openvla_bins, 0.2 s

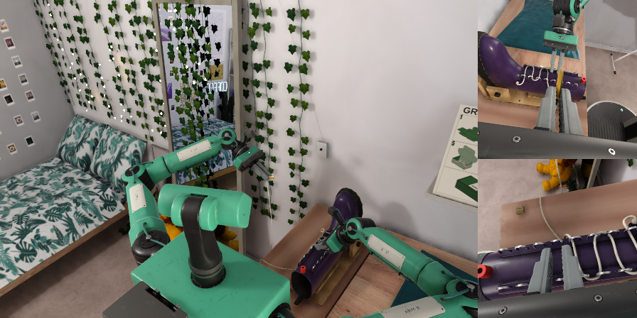R 297 314 1333, -46 43 78, 64 -45 63, 13. L 104 64 1356, 70 67 -23, -63 45 -63, 6. Base. Camera 1903, -10 -86 -51

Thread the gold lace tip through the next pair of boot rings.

128 128 128 128 128 128 29 138 160 143 132 125 134 0 128 128 128
